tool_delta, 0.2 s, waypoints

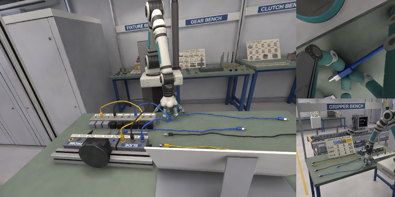R 85 468 733, 0 100 0, 2 0 -100, 13, tips 0 -16 132, 103 -33 138, 8 11 131, -8 12 131, -102 -33 138. Base. Camera 473, -4 41 91, 99 11 0

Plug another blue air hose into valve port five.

R496504486500500500487t500509493i498501502m498494496r504491494l506502504 B500500500
